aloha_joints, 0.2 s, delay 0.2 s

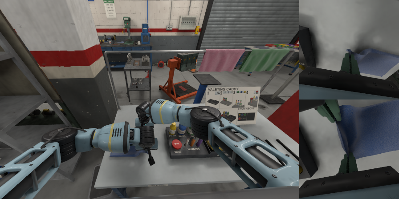R joints 82 -1 -102 53 -91 75 -125, 493 5 857, -9 0 -100, 0 100 -1, 4. L joints 71 13 -94 99 50 -84 89, 384 -3 860, 22 0 -98, 0 100 0, 4. Torso joints 516. Base. Camera 99 -5 1454, 79 -4 -62, -5 -100 0
[1.240, 0.231, -1.642, 1.721, 0.875, -1.469, 1.550, 0.04, 1.439, -0.014, -1.780, 0.920, -1.595, 1.303, -2.184, 0.03, 0.516, 0.000, 0.000, 0.000]

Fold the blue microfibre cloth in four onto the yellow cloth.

[1.269, 0.258, -1.610, 1.776, 0.910, -1.512, 1.550, 0.04, 1.478, 0.001, -1.764, 0.966, -1.579, 1.338, -2.160, 0.03, 0.516, 0.000, 0.000, 0.000]
